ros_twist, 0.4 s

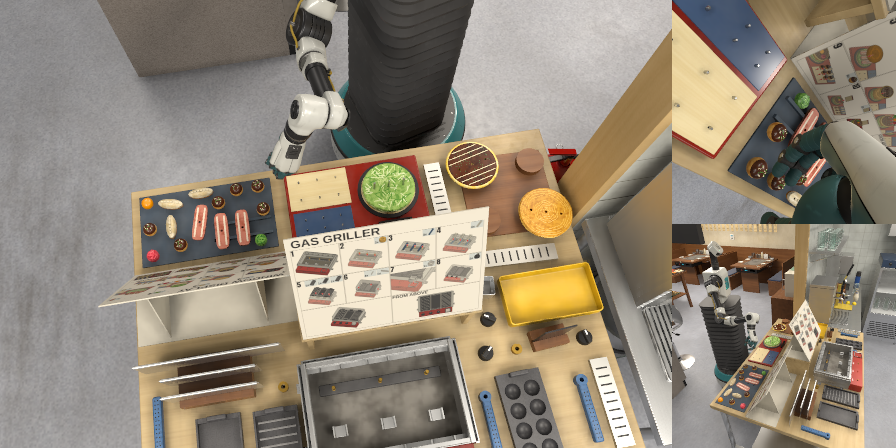R 394 -600 157, -58 -25 -77, 78 -44 -44, 32, tips 15 24 124, 24 71 125, 6 71 125, -10 40 66, -21 39 60. Base. Camera 1139 -742 1538, -35 13 -93, 41 91 -2

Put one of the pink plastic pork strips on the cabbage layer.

twist: {linear: {x: -0.001, y: -0.040, z: 0.024}, angular: {x: -0.14, y: -0.46, z: -0.98}}
gripper: {position: 0.032}
thumb: {thumb_x: 0.000, thumb_y: 0.000, thumb_z: 0.000}
index: {index_x: 0.000, index_y: 0.000, index_z: 0.000}
middle: {middle_x: 0.000, middle_y: 0.000, middle_z: 0.000}
ring: {ring_x: 0.000, ring_y: 0.000, ring_z: 0.000}
little: {little_x: 0.000, little_y: 0.000, little_z: 0.000}
cmd_vel: {linear: {x: 0.000, y: 0.000}, angular: {z: 0.000}}
